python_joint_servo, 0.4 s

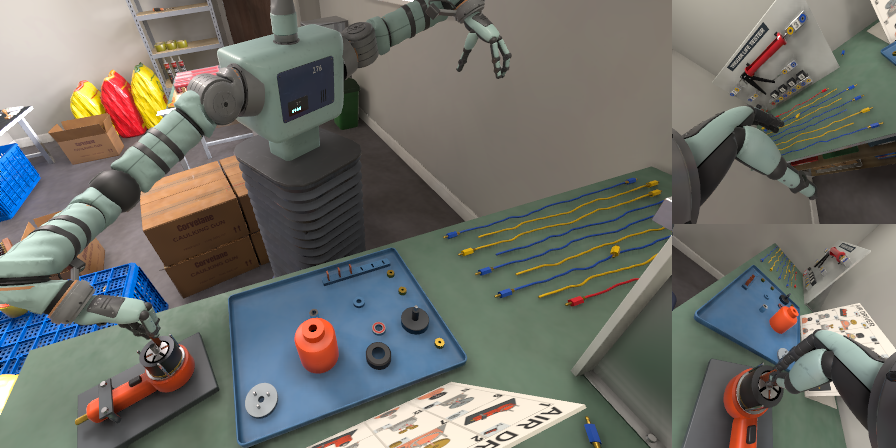R joints 5 68 27 67 135 -112 -37, 371 -603 138, 4 4 -100, 67 74 6, 0, tips 15 32 104, 16 43 105, 5 38 52. L joints 93 85 -54 124 115 -102 94, 455 233 362, 0 0 -100, -100 0 0, 81, tips 13 10 103, 18 -89 104, 3 -90 105. Torso joints 251. Base. Camera 846 -544 609, -61 47 -64, 67 73 -10
right.servo_j([0.088, 1.189, 0.467, 1.164, 2.362, -1.956, -0.643])
right.gripper.move(0.000)
right.move_thumb(0.015, 0.032, 0.104)
right.move_index(0.016, 0.043, 0.105)
right.move_middle(0.005, 0.038, 0.052)
left.servo_j([1.616, 1.483, -0.951, 2.158, 2.003, -1.787, 1.647])
left.gripper.move(0.081)
left.move_thumb(0.013, 0.010, 0.103)
left.move_index(0.018, -0.089, 0.104)
left.move_middle(0.003, -0.090, 0.105)
torso.move(0.251)
base.move(0.000, 0.000, 0.000)

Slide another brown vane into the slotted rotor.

right.servo_j([0.091, 1.182, 0.464, 1.162, 2.353, -1.951, -0.649])
right.move_thumb(0.017, 0.042, 0.101)
right.move_index(0.016, 0.033, 0.100)
